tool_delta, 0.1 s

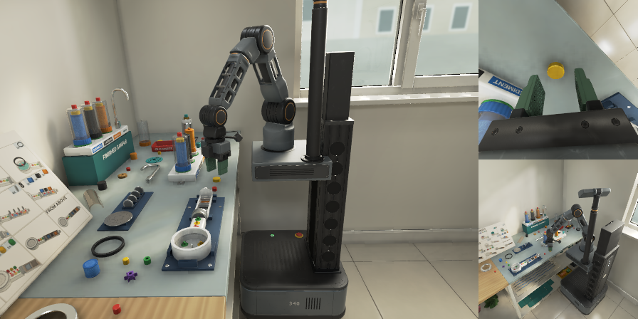R -94 380 942, 0 100 -1, 75 0 -66, 46. Base. Camera 427, -1 35 94, 100 4 0

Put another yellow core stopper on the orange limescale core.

R500499502500500500500 B500500500
